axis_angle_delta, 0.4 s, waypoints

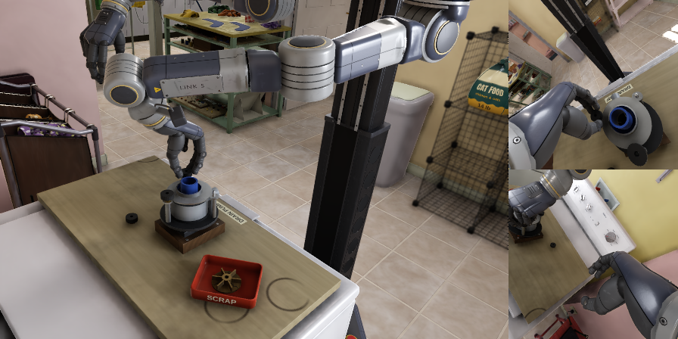R 484 -325 273, 0 0 -100, 88 47 0, 46, tips 15 17 124, 23 77 125, 6 77 125, -10 40 66, -22 39 59. L 479 -45 143, 0 0 -100, 100 6 0, 19, tips 15 -30 124, 24 -64 125, 6 -64 126, -10 -43 56, -22 -42 51. Base. Camera 913 550 567, -64 -59 -49, -71 70 7

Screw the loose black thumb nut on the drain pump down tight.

right position: 0.0 0.0 0.0; rotation: 0.90 0.13 -0.43 0.1; gripper: 4.6; thumb: 0.0 0.0 0.0; index: 0.0 0.0 0.0; middle: 0.0 0.1 0.0; ring: 0.0 0.0 0.0; little: 0.0 0.0 0.0
left position: 0.0 0.0 0.2; rotation: 0.01 0.00 1.00 35.7; gripper: 2.7; thumb: 0.0 0.5 0.0; index: 0.0 -0.5 0.0; middle: 0.0 -0.4 0.0; ring: 0.0 0.0 0.0; little: 0.0 0.0 0.0
base: 0.0 0.0 0.0
